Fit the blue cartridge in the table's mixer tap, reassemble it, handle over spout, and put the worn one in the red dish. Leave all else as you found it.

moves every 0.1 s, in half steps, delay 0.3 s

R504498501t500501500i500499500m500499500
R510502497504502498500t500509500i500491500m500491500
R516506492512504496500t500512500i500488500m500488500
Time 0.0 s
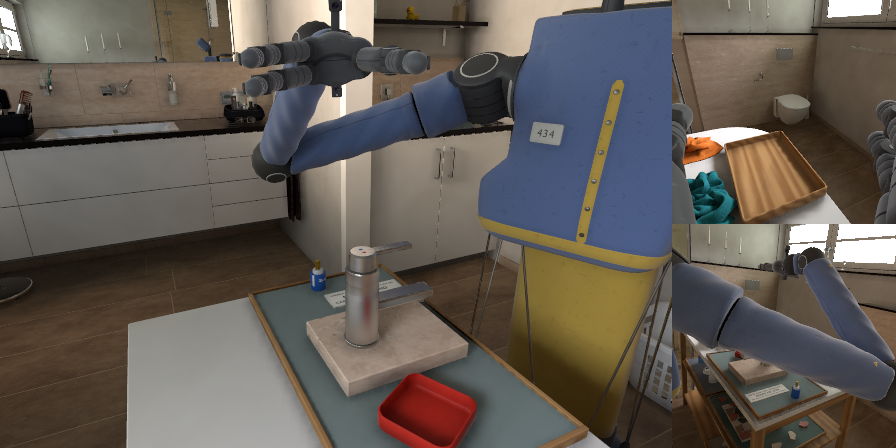C521 R497500374498506400400505502152t500408677i515590678m485590678e457560535

R522512486518506496500t500511499i500489499m500489499
R526518484523508492500t500508499i500490499m500490499
R532524483527510490500t500506500i500489500m500489500e477432425
R534526483531512488500t500506500i500488500m500488500e478428403
R536530481532514486500t500506500i500488500m500488500
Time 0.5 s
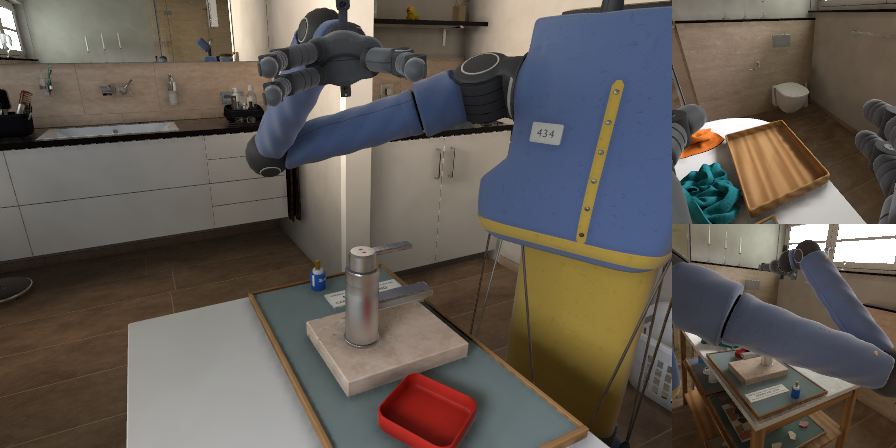C521 R501504372495517402401509507130t500422676i515575678m485575678e453552527

R537534482535514485500t500507500i500488500m500488500
R539534486533514484500t500508500i500488500m500488500e490402417
R536532491529512486500t500509500i500489500m500489500e492396453
R531528495526512487500t500509500i500495500m500495500e495386477
R527530500524512487500t500509500i500497500m500497500e500386490
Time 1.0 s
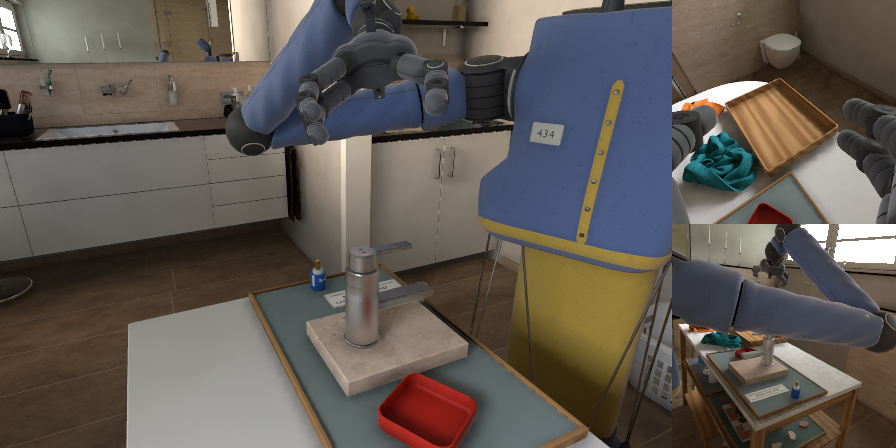C521 R509514367489544411404519521102t500432677i515557678m485557678e449530501

R528534502524514487500t500509500e504388491
R527540507525514486500t500502500i500495500m500495500e510396490
R524540515524518487500i500499500m500499500e514398488
R519544526524520490500t500502500i500498500m500498500e519396491
R516546533525522493500t500514499i500491499m500491499e521392495
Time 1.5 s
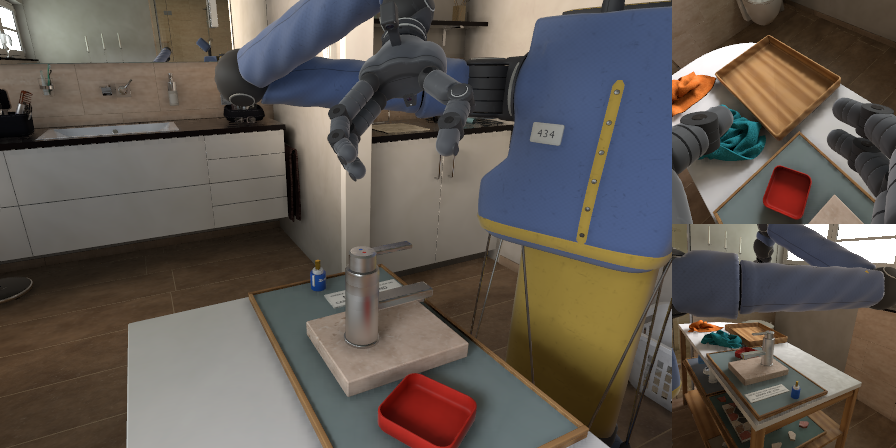C521 R516524367486563423410524537083t500445677i515550678m485550678e449500495

R507544542523524495500t500501500i500501500m500501500e527394497
R498544548525528496500t500501500e531392498
R491544555525532496500t500497500e537394497
R481546565527534497500e543396498
R475544570528536498500e544398500
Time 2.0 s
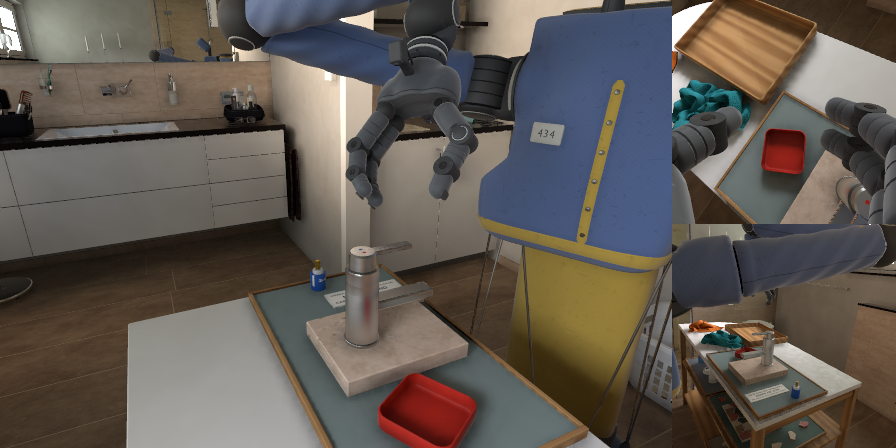C521 R518537377476578442422520560076t500449677i515548678m485548678e456471493

R471538568527536497500e544408504
R473532562525532496500e540420509
R475528553522526493500e536434515
R476522544517522493500e533442519
R482516536515518493500e527454517
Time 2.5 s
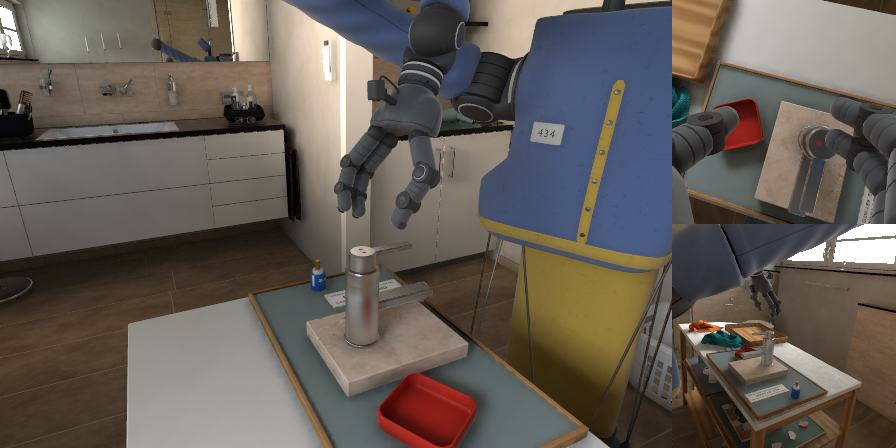C521 R511549395465588470445507583078t500449676i515550678m485550678e467445493

R489510526509514494500e520468514
R496502512e509486509
R500498503503502500500
hold
hold
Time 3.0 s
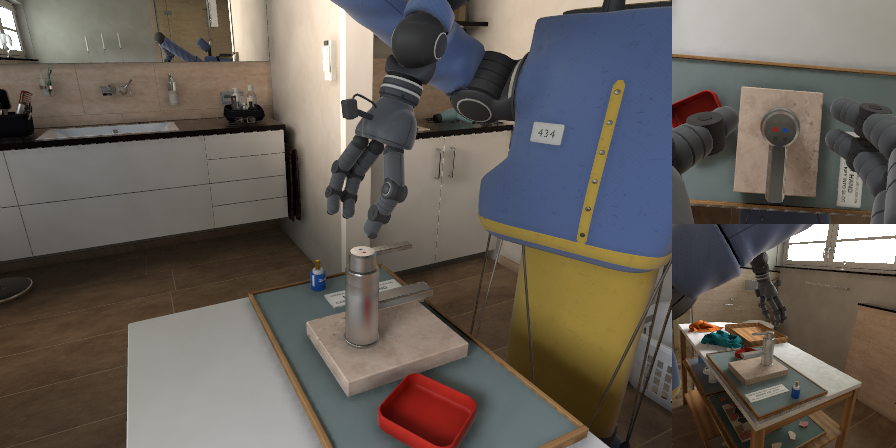C521 R506554404466593484458501591078t500449676i515550678m485550678e474434496

hold
hold
R504496501
R506494499
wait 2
R506500502
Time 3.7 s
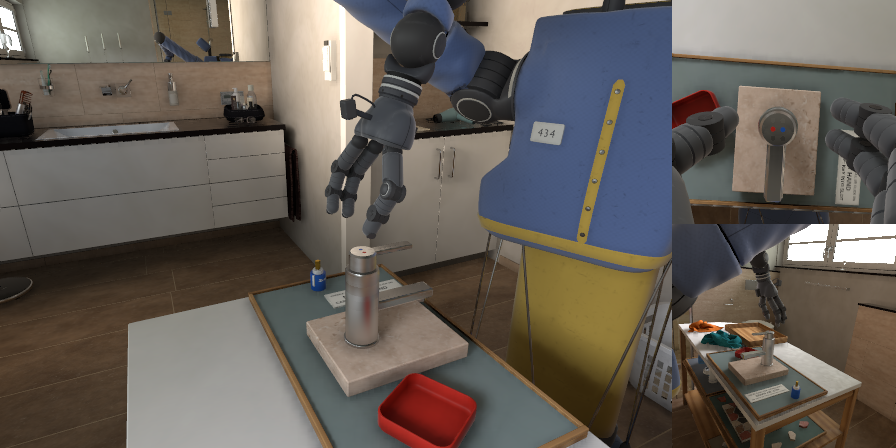C521 R506553404466593485458500591078t500449676i515550678m485550678e475433496

R519508501e513486492
R530514499e528470481
R524510497e520476485
hold
hold
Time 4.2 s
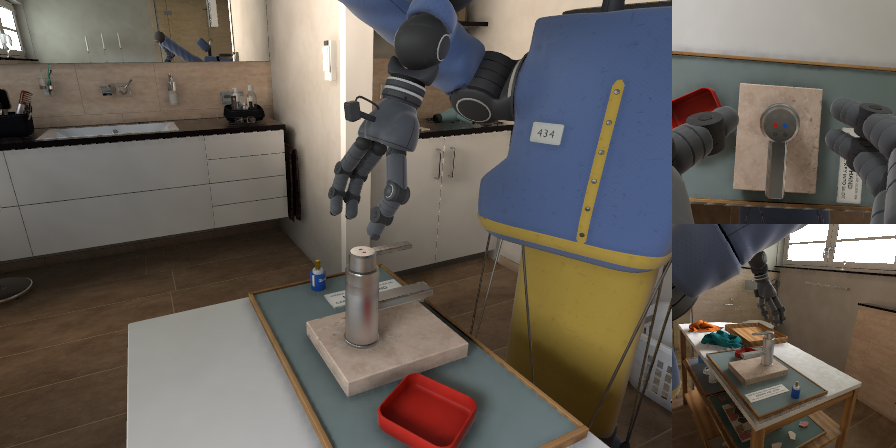C521 R509555404466593485458500591078t500449676i515550678m485550678e478429493

R500498503
hold
hold
R506508499t500505500i500495500m500495500
R503518500
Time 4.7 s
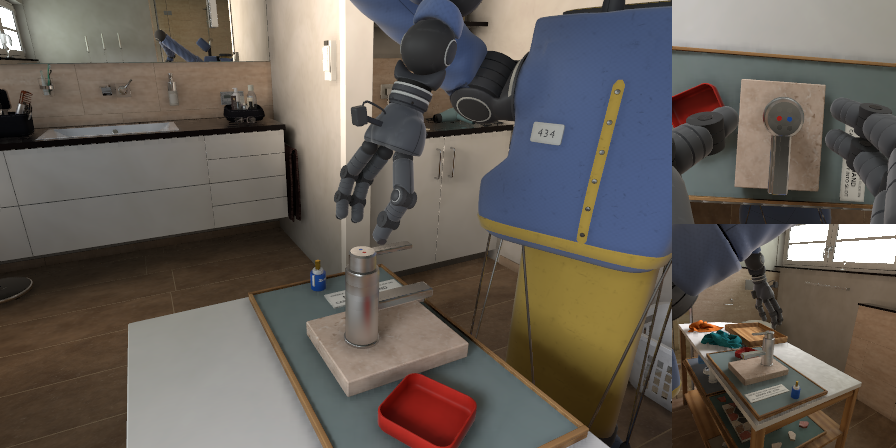C521 R510556404466593485458500591078t500449676i515550678m485550678e479428492

R503524500500502500500t500505500i500495500m500495500
R503524500t500505500i500495500m500495500
R504522501t500505500i500495500m500495500
R503522502t500505500i500495500m500495500
R503522502t500505500i500495500m500495500
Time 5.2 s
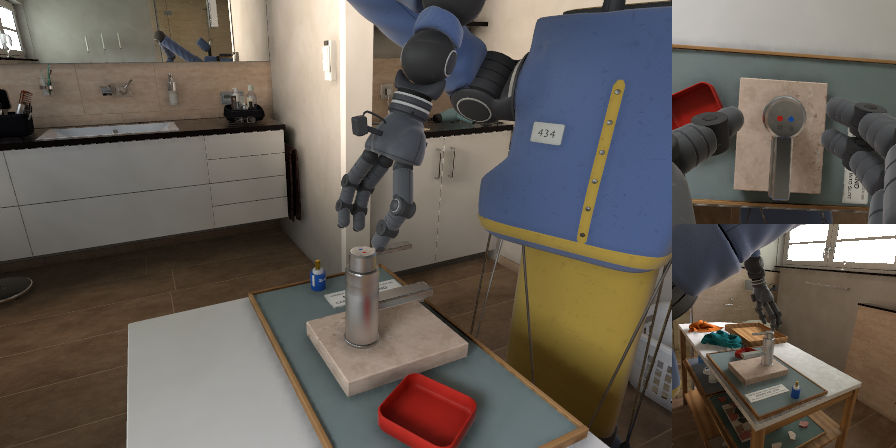C521 R510561403466593485459500591067t500455677i515544678m485544678e478431489

R503524500t500505500i500495500m500495500
R503522500t500505500i500495500m500495500e493516490
R503520500t500505500i500495500m500495500e493512493
Rt500505500i500495500m500495500
Rt500505500i500495500m500495500
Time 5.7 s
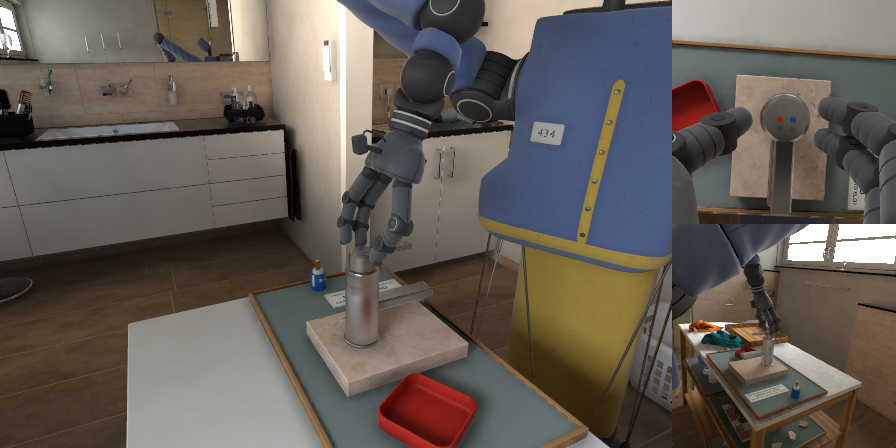C521 R510568404466593485459500591052t500462677i515537678m485537678e476435485

Rt500505500i500495500m500495500
R503498500t500505500i500495500m500495500
Rt500505500i500500499m500495500
R503498500t500501500i500498500m500499500
Rt500512496i500489497m500490497
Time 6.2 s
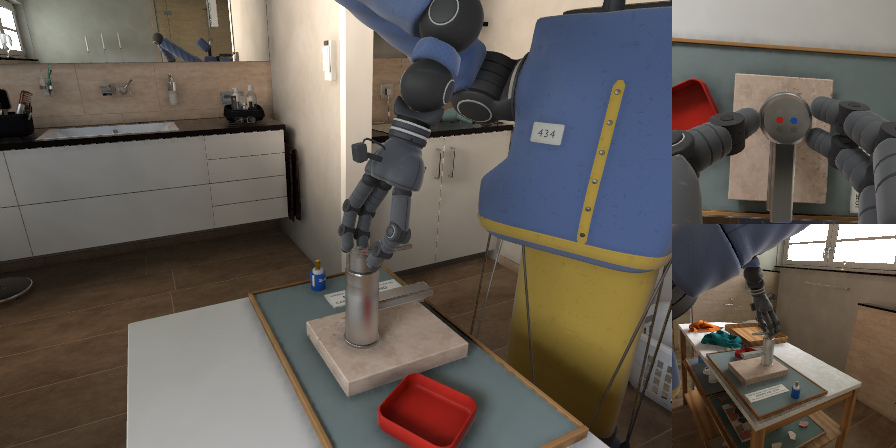C521 R510569404466593485459500591039t500469677i515531678m485530678e476435484

Rt500524491i500479494m500481494
hold
Rt500523491i500480494m500482494
Rt500528489i500476493m500478493
R503490500t500531486i500474491m500476491
R503482500t500532486i500473491m500474491
R503474500m500475491
R504466501
R504470501
R503472500
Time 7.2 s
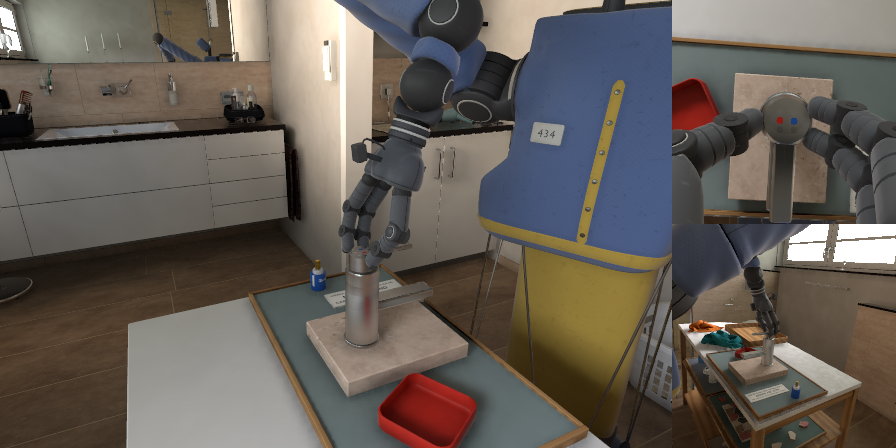C521 R510568403466593485459500591034t500472676i515530678m485528678e476434486

R501474498
R503476500
hold
hold
hold
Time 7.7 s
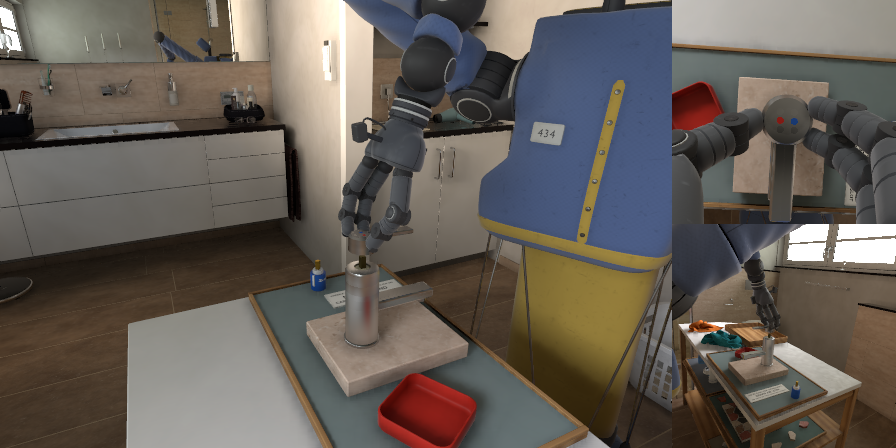C521 R510561404466593485459500591034t500472676i515530678m485528678e478431490

R503496500
R500496503
R484496516500502500500e489506529
R464498531500506500500e481512551
R442502547500512500500e472524571
R428508557499518502500e468532580
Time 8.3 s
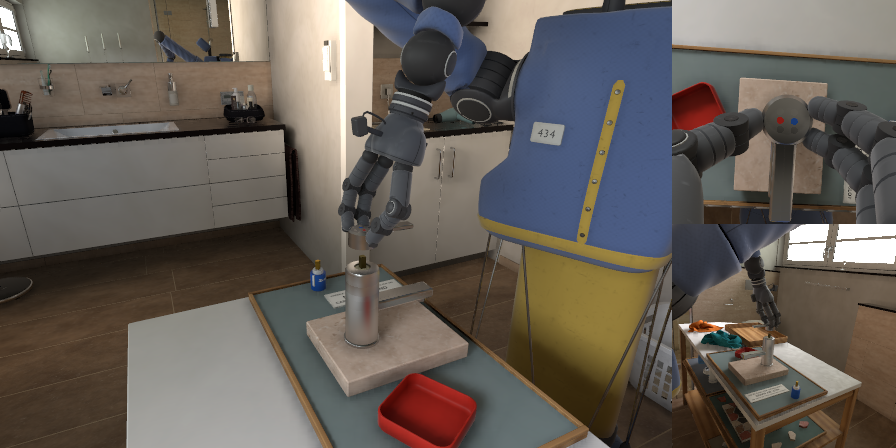C521 R509560404466593485459500591034t500472676i515530678m485528678e477431492

R423518561499522502500e467538577
R426532560502524501500e466544562
R432550555502526501500e466550542
R438566549502528501500e467554526
R449580540500528503500e468558504
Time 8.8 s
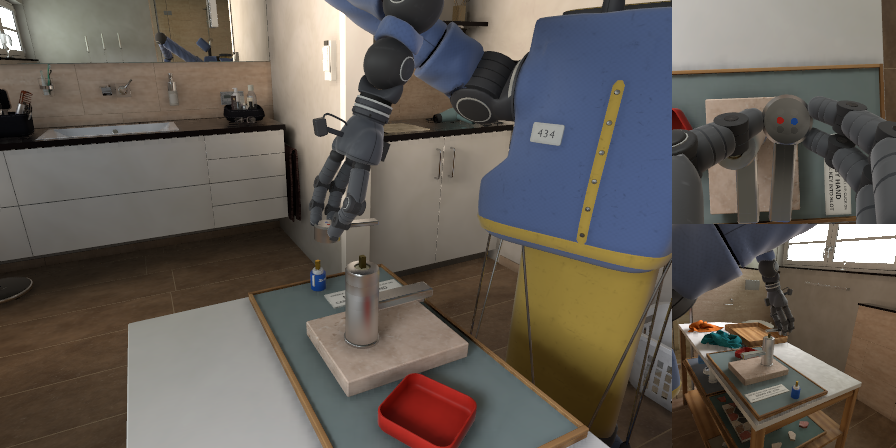C521 R491563418465593489472501596034t500472676i515530678m485528678e470439510

R461590531500528503500e467562484
R474596523500526503500e468562470
R481602516500524500500e471564462
R491600509500518500500
R498592506499512502500
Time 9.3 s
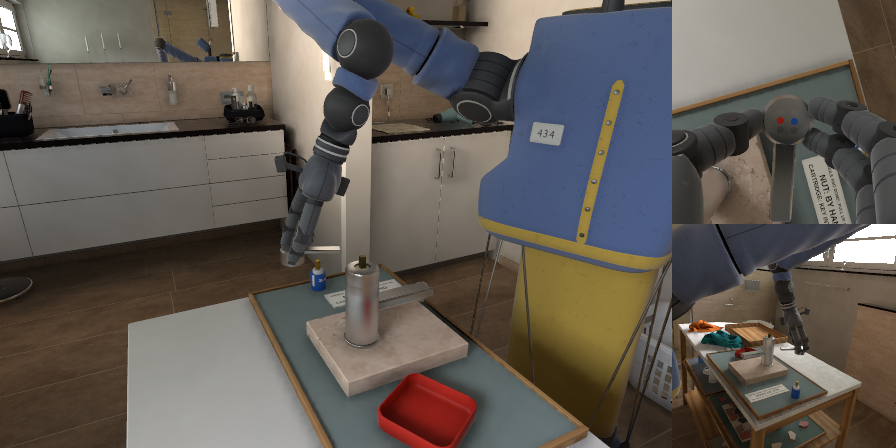C521 R476584429463593499497500600034t500472676i515530678m485528678e462453510

R500574503499508502500
R502556501e488540479
R506532499
R506514499
R503502500
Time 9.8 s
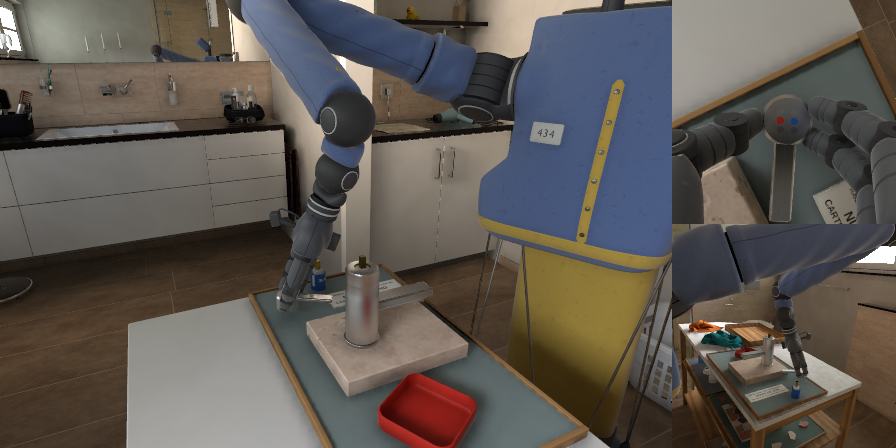C521 R474608431463593504510500599034t500472676i515530678m485528678e456467500

hold
hold
Rt500517494i500486496m500487496
R503498500t500501500i500499500m500499500
R504496501t500499500i500501500m500501500
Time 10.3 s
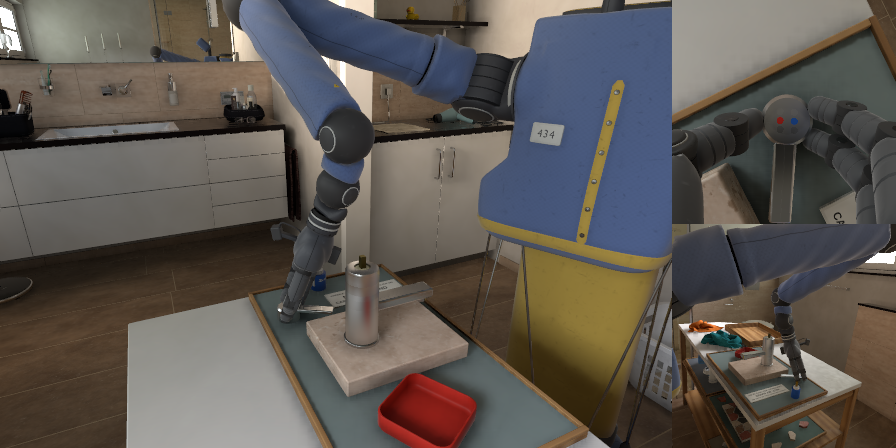C521 R474611431463593504510500599034t500472676i515530678m485528678e456468498

Rt500498500i500503500m500503500
Rt500497500i500503500m500504500
R503494500t500492500i500507500m500508500
R503474500t500484500i500515500m500516500
R503448500502498501500t500481500i500517500m500519500
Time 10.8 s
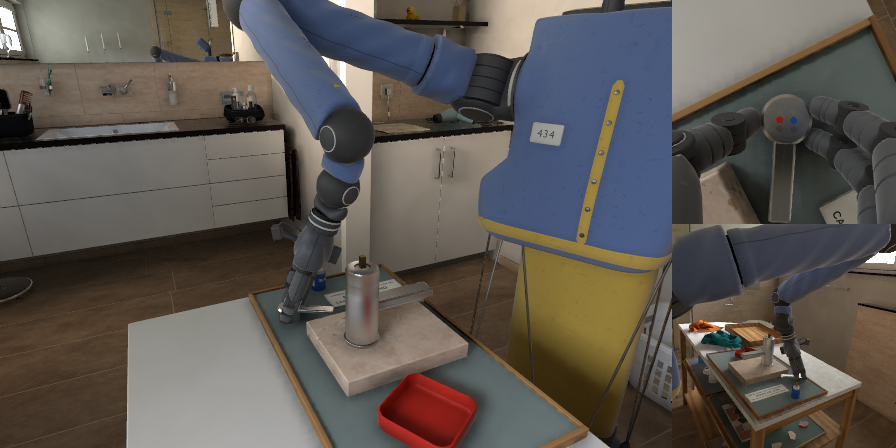C521 R474611431463593504510500599040t500469676i515532678m485530678e456468499

R507420497501498506500m500514500
R511406495501496508500e525438510
R518400488502494511500e530432496
R524400483501494513500e536430484
R533406474501494516500e542428461
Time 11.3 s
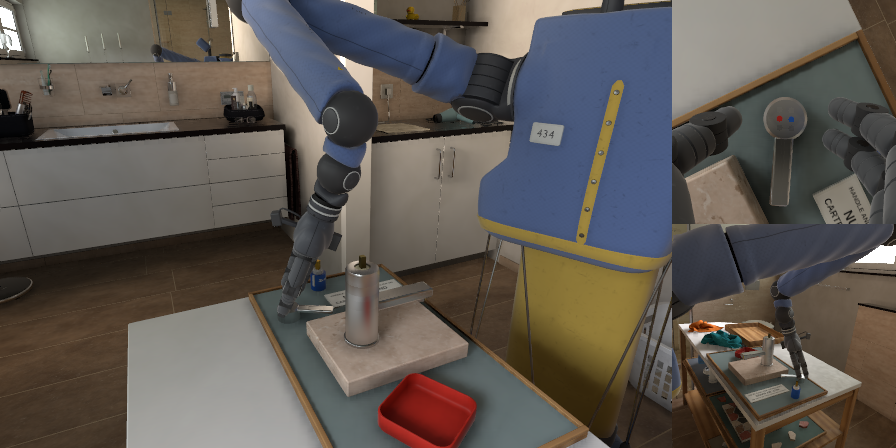C521 R475602431462592503509500600077t500450677i515549678m485549678e458462501

R545414468503492517500e548430443
R556424456503492517500e554434421
R564436452501492516500e561440406
R573450446501492516500e567448391
R578464442501492516500e573460383
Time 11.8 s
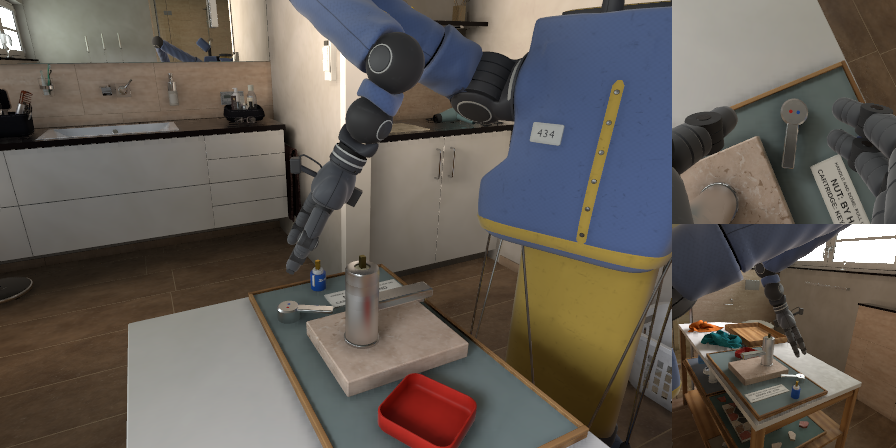C521 R483575424449586501502500600081t500448676i515551678m485551678e472439489

R580478442500494514500e576472380
R578488442499496512500e578476386
R565494453500496507500e582470409
R549498466499498504500e577464437
R527498482499498502500e546476469
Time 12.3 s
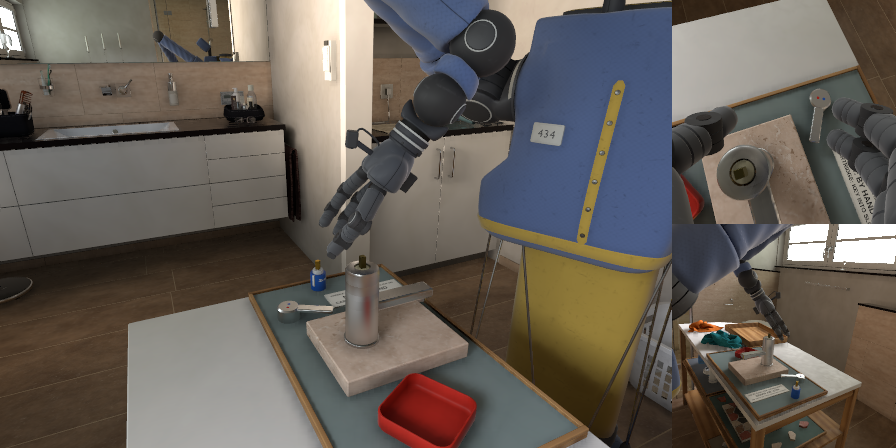C521 R502565409438579497496500600081t500447676i515551678m485551678e493427458

Re511496495
R502498501
R500498500500500500500
R504500498t500504500i500496500m500496500
R506518499t500505500i500495500m500495500e516500482
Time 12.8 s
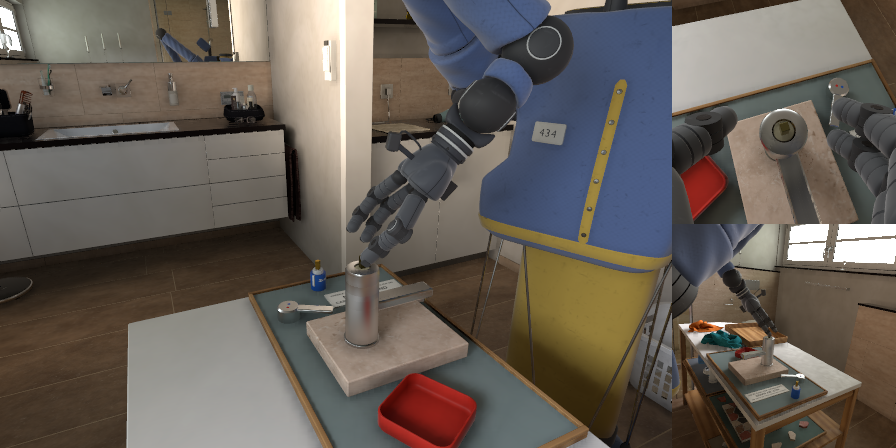C521 R510565403436577496494500600081t500447676i515551678m485551678e505422449

R506538499t500505500m500495500e531498466
R504548501t500505500i500495500m500495500e540498457
R503546500t500505500i500495500m500495500e537500458
R502536501t500505500i500495500m500495500e521508466
R504526501t500505500i500495500m500495500e501516478
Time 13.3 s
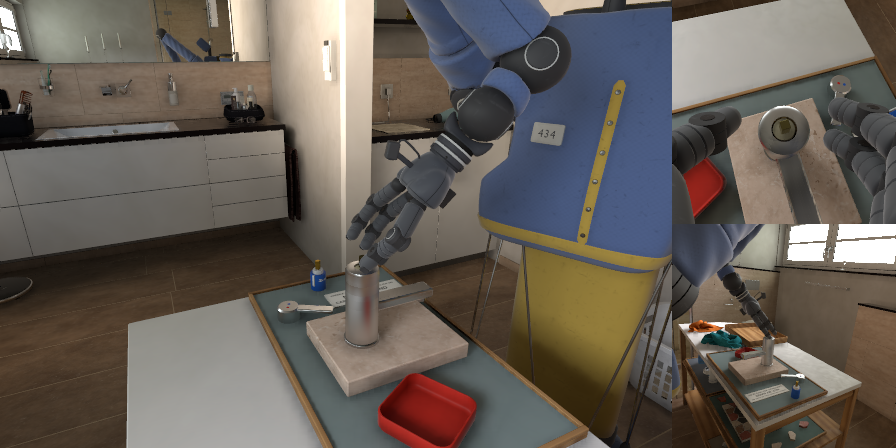C521 R510569403436577496494500600073t500452676i515547678m485547678e509421445

R502514501t500505500i500495500m500495500e491514491
Rt500505500i500495500m500495500
Rt500505500i500494500m500495500
Rt500505500i500494500m500495500
Rt500505500i500499500m500495500
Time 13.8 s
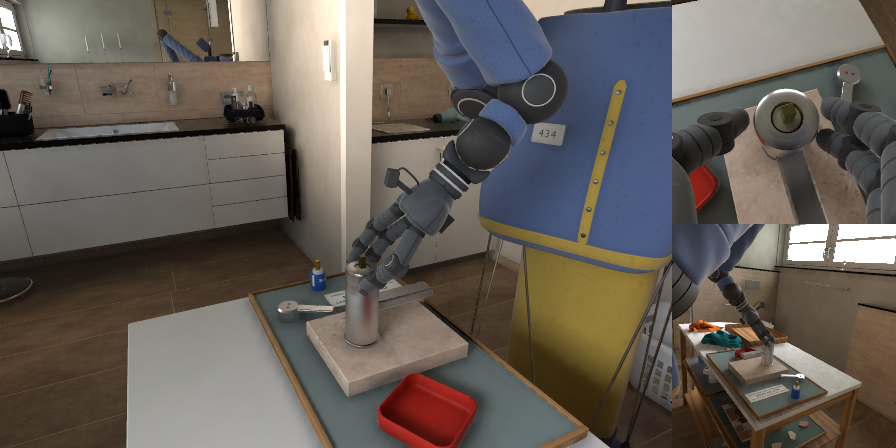C521 R510579403436577496494500600057t500460677i515540678m485539678e515423437

Rt500506499i500495499m500496499
Rt500518495i500484496m500486497
Rt500530489i500474492m500476493
R504498501t500533487i500472491m500473492
Rt500534487i500471491m500472492
R504496501t500533487
R504490501
R504482501
R504474501
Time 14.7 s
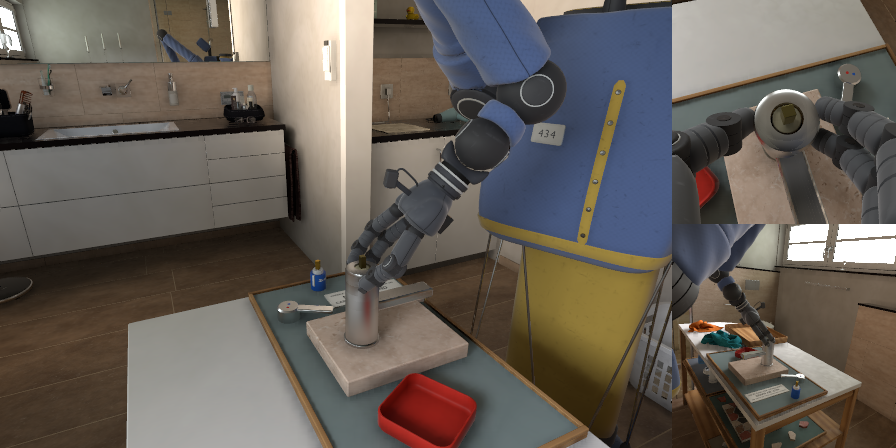C521 R510579403436577496494500600047t500466676i515535678m485535678e515423437

R503470500
R503462500
R503454500
R503450500
R503448500e506466543
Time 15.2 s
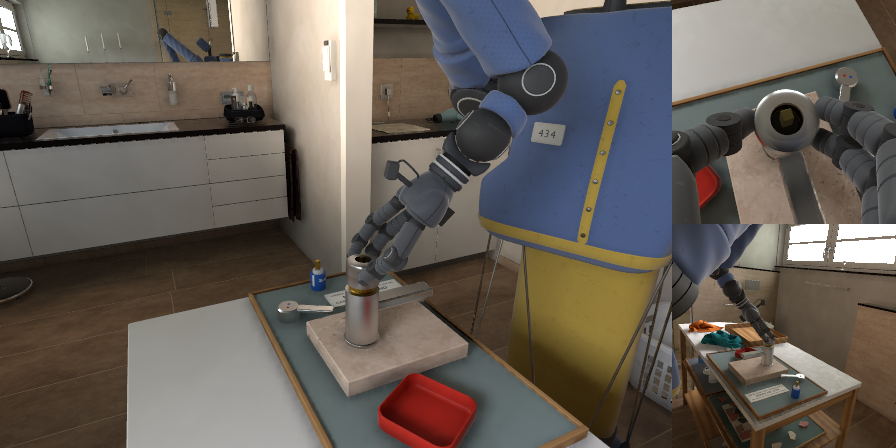C521 R510574403436577496494500600047t500466676i515535678m485535678e515418442

R502454501e507470539
R503464500e504480530
R503480500e498492516
R503492500e497500505
Re496502499
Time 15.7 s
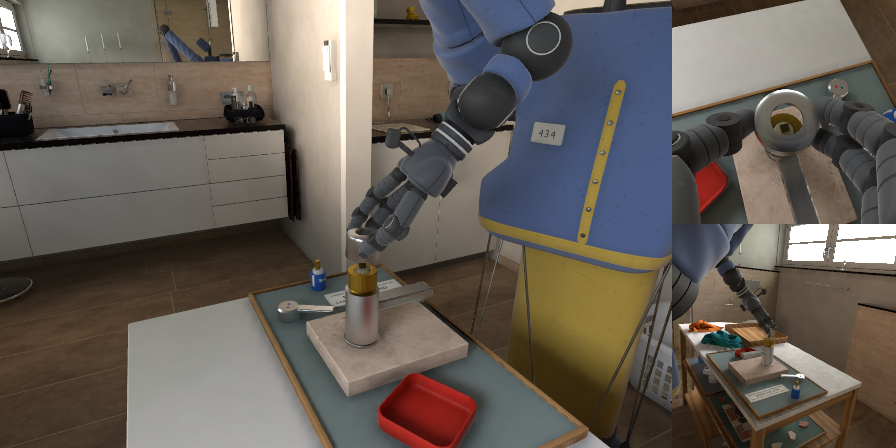C521 R510562403436577496494500600047t500466676i515535678m485535678e517410452

hold
R507498497
R525498489
R549498476
R574500462e552502444
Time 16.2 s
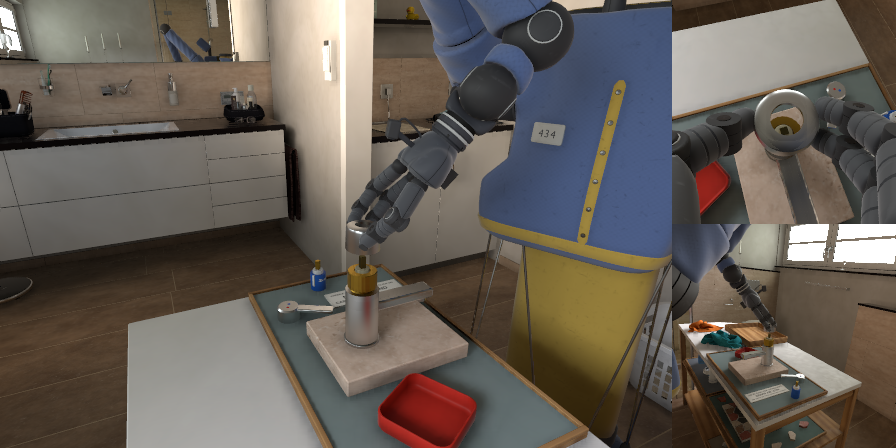C521 R510561403436577496494500600047t500466676i515535678m485535678e518410452

R591504452e567506433
R597514449e570514422
R596526451e568526418
R590542453e565538411
R584558457e559552410
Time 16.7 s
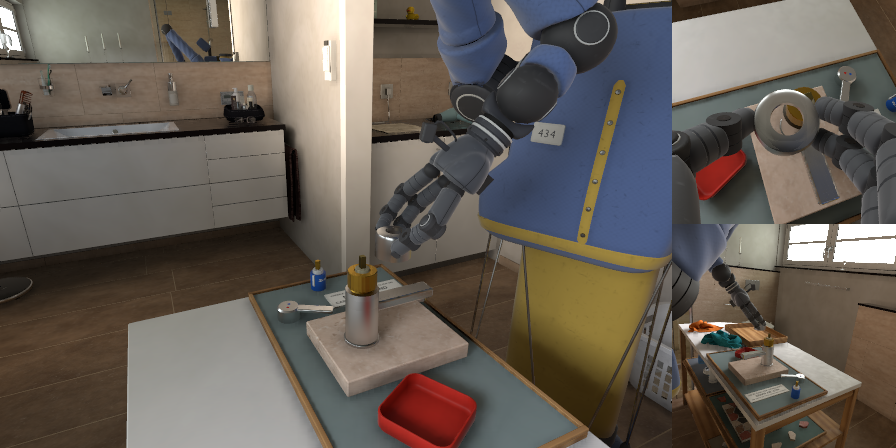C521 R527562394436576496494500600047t500466676i515535678m485535678e533411437

R573574463e553564408
R562584468e545572412
R543584477e521582422
R529580486e495590431
R520578492e480594439
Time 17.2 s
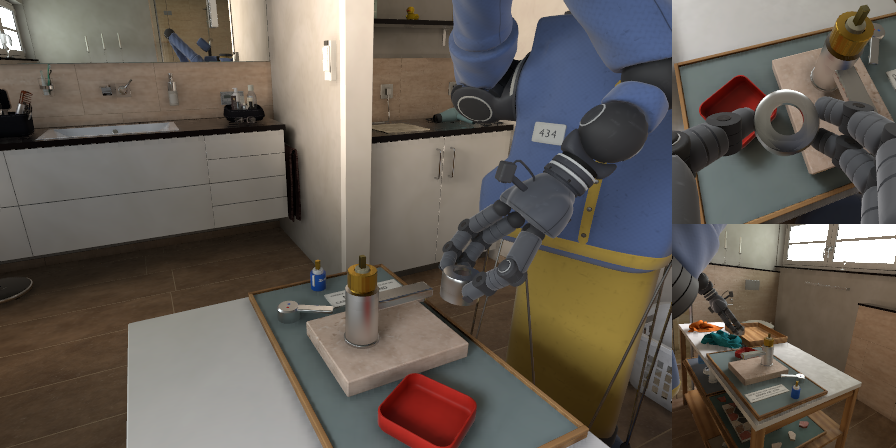C521 R548577383436576497494500600047t500466676i515535678m485535678e550425413

R512574496e469598446
R508574499e479590453
R506568499e482582460
R504558501e483572468
R503542502e488552479
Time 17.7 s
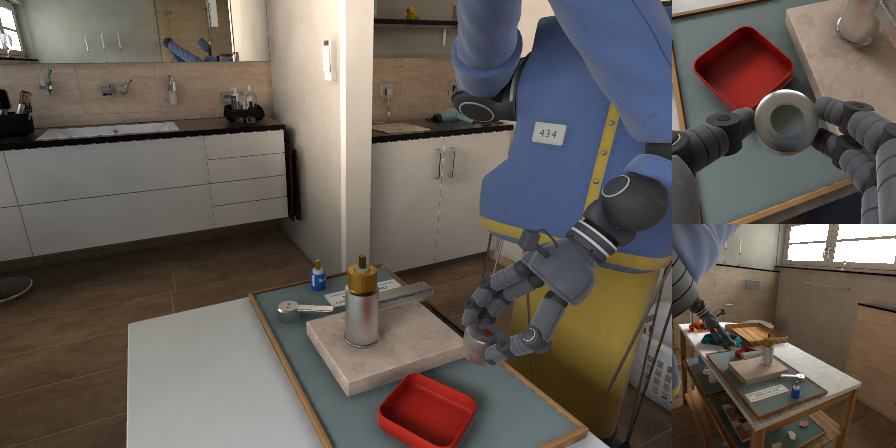C521 R554598380436577497494500600047t500466676i515535678m485535678e547449397

R502526501
R502508501
hold
R502498501
hold
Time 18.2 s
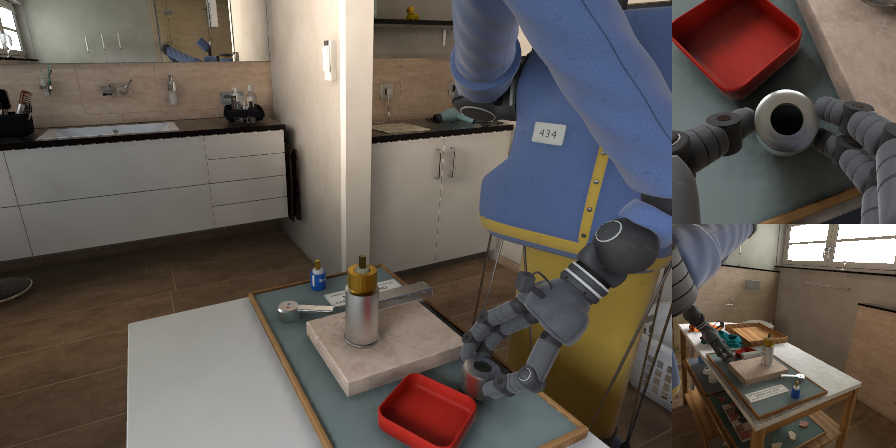C521 R555611379436577496494500600047t500466676i515535678m485535678e545460392

hold
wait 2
R500498503
hold
hold
Rt500531488i500473492m500474492
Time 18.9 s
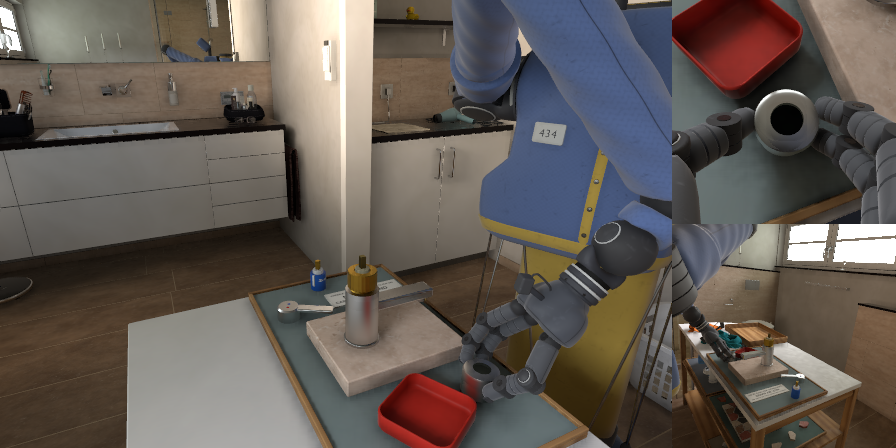C521 R555611380436577496494500600047t500466676i515535678m485535678e545460392

Rt500516496i500487497m500487497
R503496500t500499500i500500501m500500501
Rt500498500i500501500m500502500
R502496501t500498500i500503500m500503500
Rt500497499i500503499m500504499
R502494501t500492500i500508500m500508500
R502472501t500488500i500510500m500510500
R500448500498502499500t500491501i500508500e510440527
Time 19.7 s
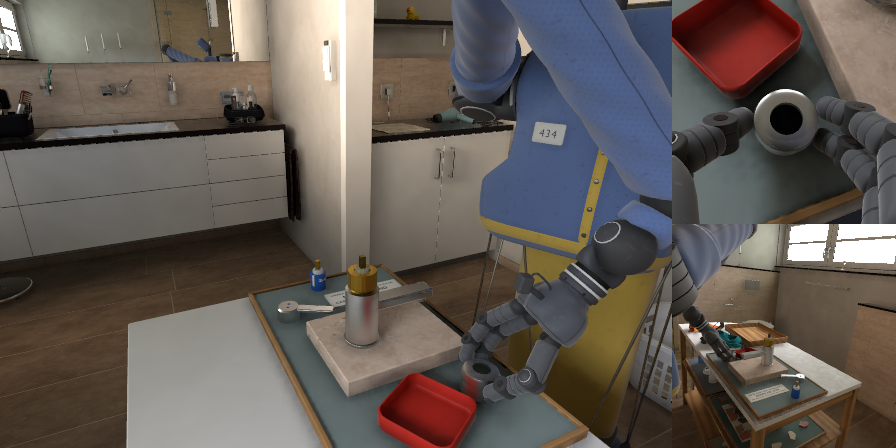C521 R555611380436577496494500600053t500462676i515538679m485538678e545460392

R496428502486516495500e506408546
R498418503475532490500e476410561
R491414506467546484500e428424577
R481414509459562478500e397434594
R472418515454572475500e382444608
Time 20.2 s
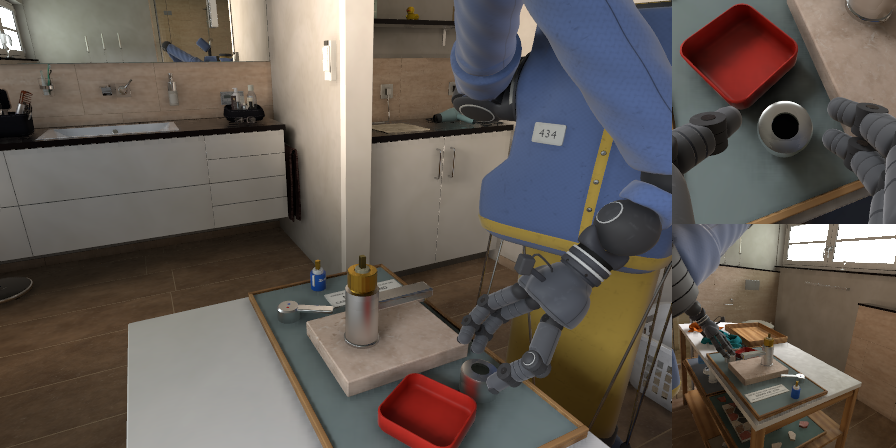C521 R554599380438578496501507600074t500451677i515548678m485548678e545444401

R467424519457576474500e379456613
R463432521459580476500e380472614
R458440522461584475500e381484619
R453448525464586475500e383496623
R449456527469588475500e388506624
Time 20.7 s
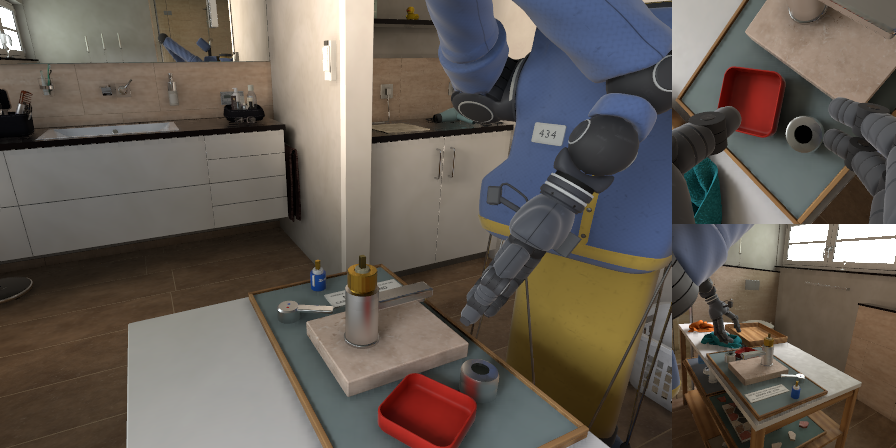C521 R548578383453588497560534573075t500451677i515548678m485548678e516429428

R445462530471590475500e395518624
R441470532476590475500e399528625
R437474534480590476500e407536625
R433480536485592477500e412544624
R428486540489592477500e421550625
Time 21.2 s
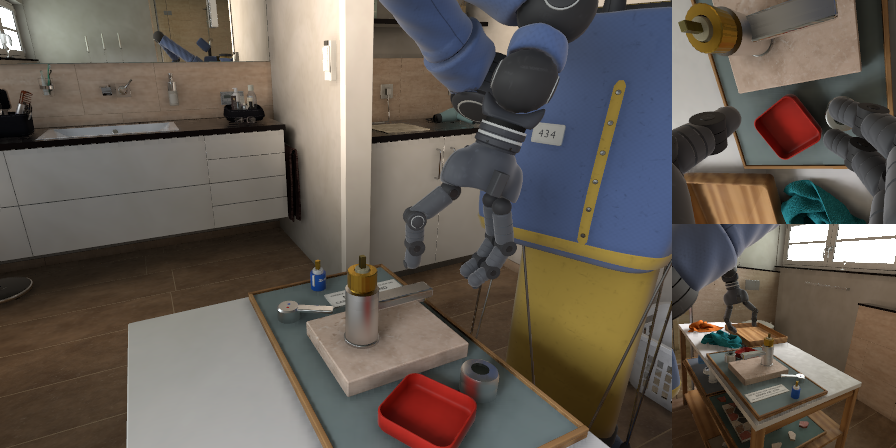C521 R535567390474596498596526495075t500451677i515548678m485548678e488431461

R424492542493590478500e429552624
R427498541496578482500
R441508532498558486500
R463514521500534493500
R485508507501516498500
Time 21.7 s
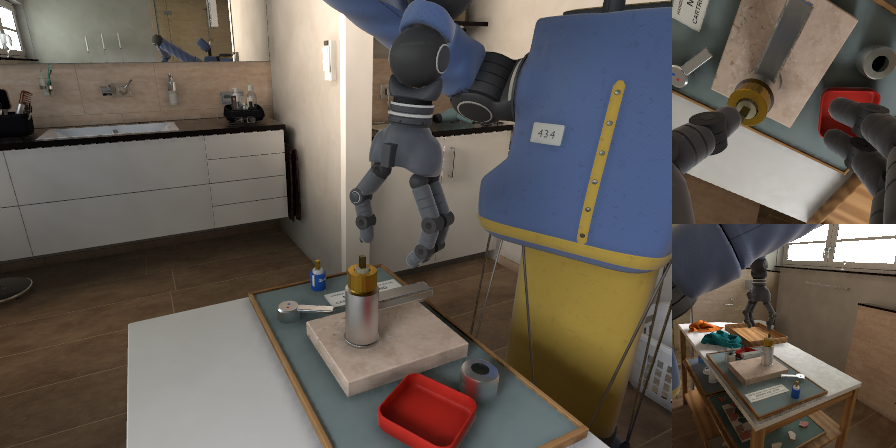C521 R515563401495600500563503422075t500451677i515548678m485548678e469443493

R500500500
hold
hold
R502512501t500505500i500495500m500495500
R501526498
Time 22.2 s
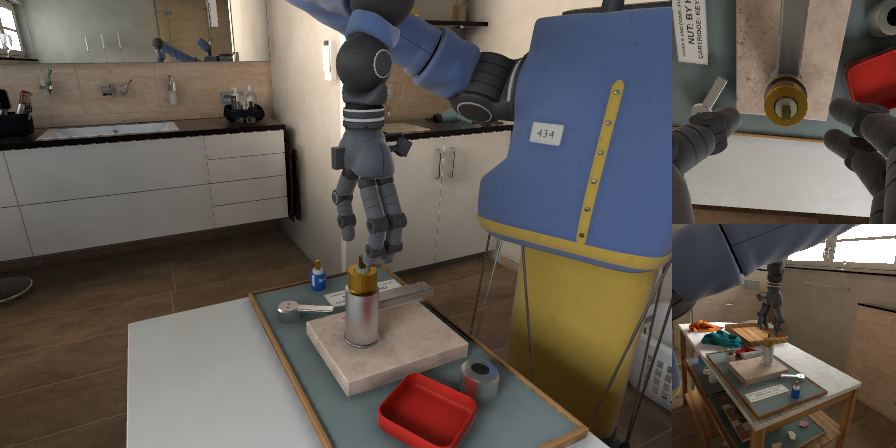C521 R508566404500600500544500410075t500451677i515548678m485548678e465448499

R501534498t500505500i500495500m500495500e490518493
R501532498t500505500i500495500m500495500
R503532500500500500500t500505500i500495500m500495500
R504532501t500505500i500495500m500495500
R503528500t500506500i500495500m500495500
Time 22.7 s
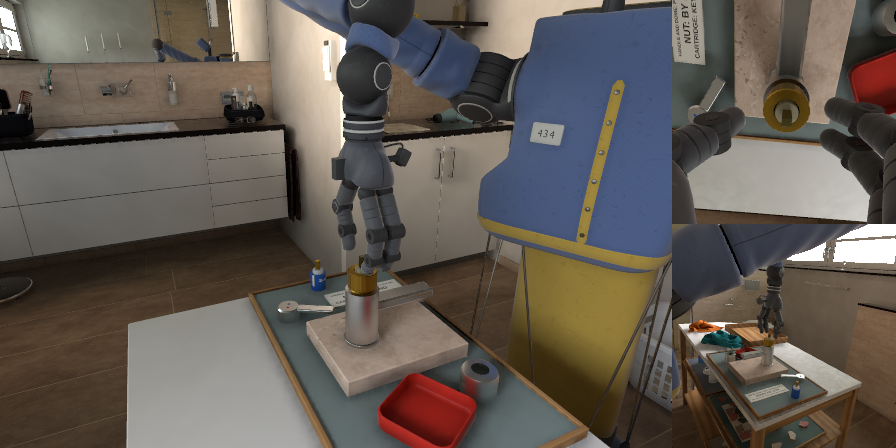C521 R508571404500600500544500410065t500456677i515543678m485543678e464450497

R503522500t500506500i500495500m500495500
R503512500t500506500i500494500m500495500
Rt500506500i500494500m500494500
Rt500506500i500494500m500494500
Rt500501500i500494500m500494500
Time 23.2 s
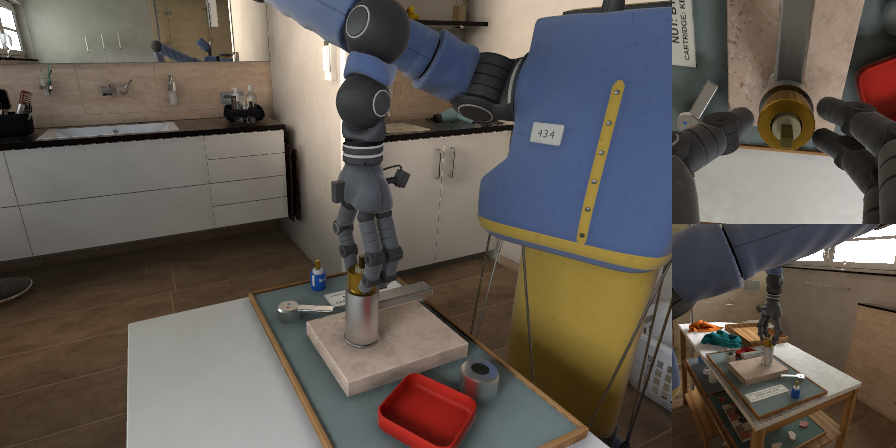C521 R508579404500600500544500410049t500464677i515536678m485536678e462455494

Rt500507498i500495499m500495499
Rt500520493i500486496m500486496
Rt500532487i500477492m500477492
Rt500535485i500474491m500474491
Ri500474491m500473491
hold
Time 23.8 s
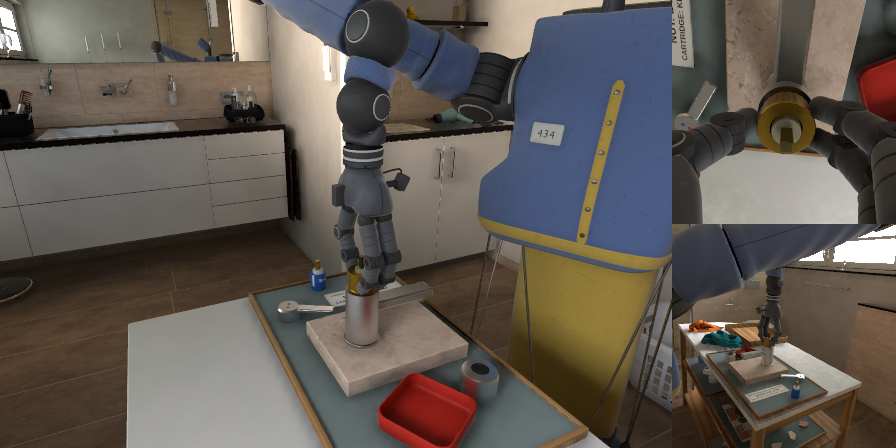C521 R508579404500600500544500410039t500469676i515530678m485531678e462455495

R503494500500494500500
R503494500500460500500e503492502
R504494498500422500500
R504494498500404500500e507488497
R504494498500402500500
R505494496500400500500e504492498
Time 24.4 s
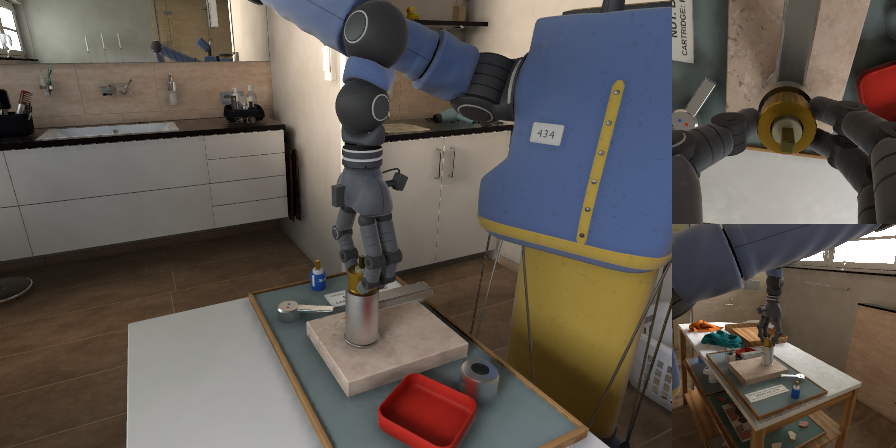C521 R508579404500600500561500421038t500469676i515530678m485530678e463454495

R505494496500400500500e506488499
R507494497500400500500
R507494497498400499500e507488500
R507494497498400499500
R508494499498400499500e507488500
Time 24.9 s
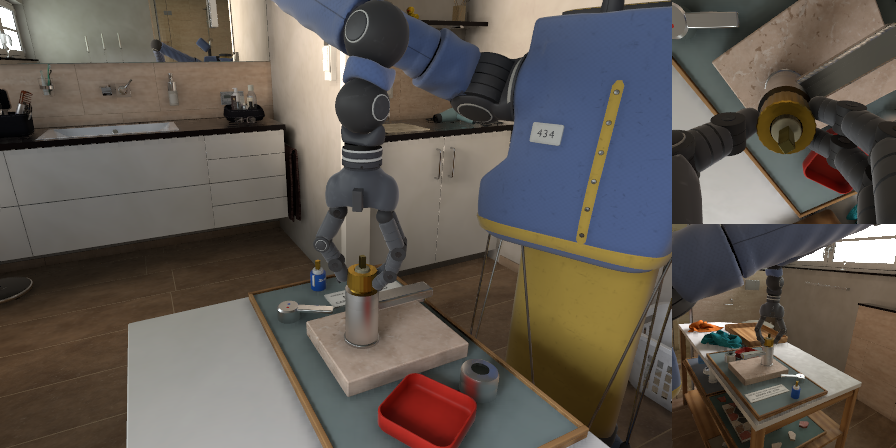C521 R508579404500600500600500498038t500469676i515530678m485530678e464451493

R508494499500400500500
R508494499500400500500
R510494500501400498500e506490499
R510494500500400497500e508486499
R510494500498400499500e509486501
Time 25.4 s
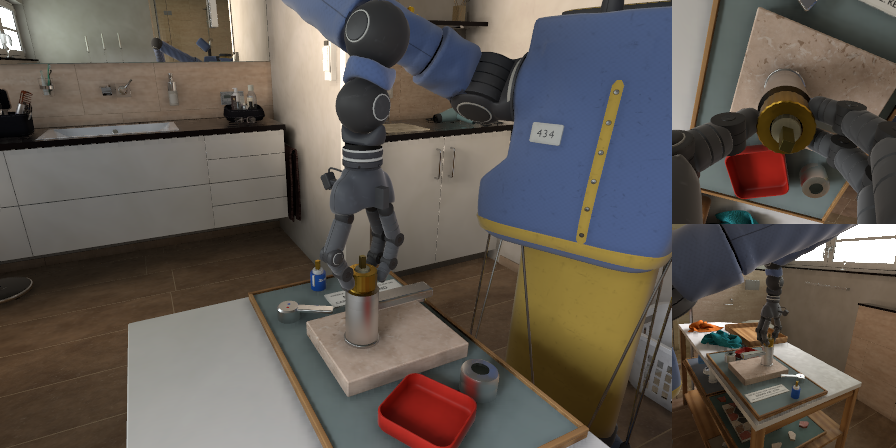C521 R508579403500600500563500578038t500469676i515530678m485530678e466447493

R509494501500400500500e506488502
R510494503500400500500e506490499
R510494503501400498500e504490501
R509494504501400498500e506490502
R509494504501400498500e506490502
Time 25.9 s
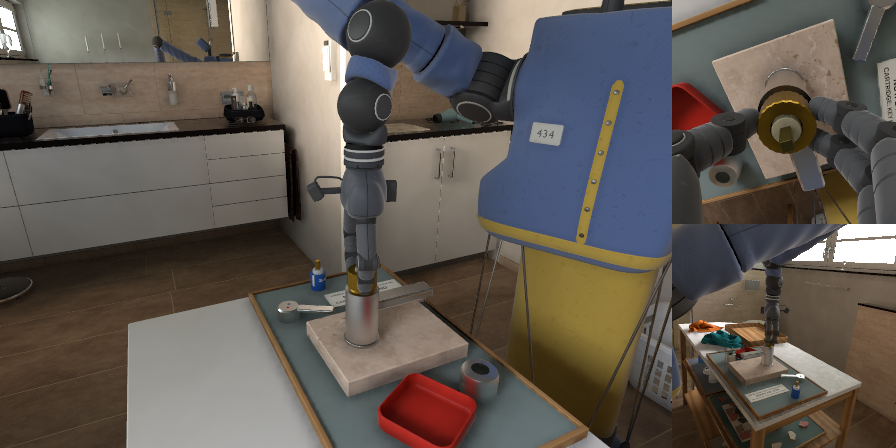C521 R508579403500600500477500597038t500469676i515530678m485530678e469443492

R508494506500400497500e508488503
R507494505500400497500
R507494505500400500500
R505494506500400500500e508488503
R504494505500404497500e509486504
